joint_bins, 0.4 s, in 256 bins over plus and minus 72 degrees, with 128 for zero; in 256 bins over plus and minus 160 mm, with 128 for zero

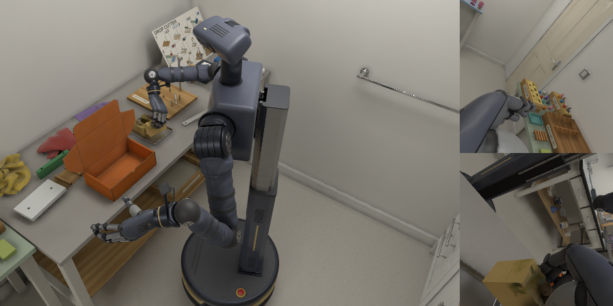R joints 22 51 -29 96 99 -91 -130, 423 -246 108, 28 38 -88, -81 58 -1, 29, tips 16 26 124, 20 70 125, 4 69 125, -13 69 121, -28 65 109. L joints -15 20 83 140 73 -81 70, 311 491 413, 87 -42 -25, -41 -91 7, 96, tips 15 12 123, 21 -106 124, 4 -106 125, -13 -107 122, -28 -104 102. Torso joints 799. Base. Camera -74 1093 1312, 7 -71 -70, -99 -14 4

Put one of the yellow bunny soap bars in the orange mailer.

122 129 132 147 120 149 164 36 127 128 128 128 128 128 128 128 128 128 128 128 128 128 128 128 128 128 128 128 128 128 255 128 128 128 128 128 128 128 128 128 128 128 128 128 128 128 128 128 128 128
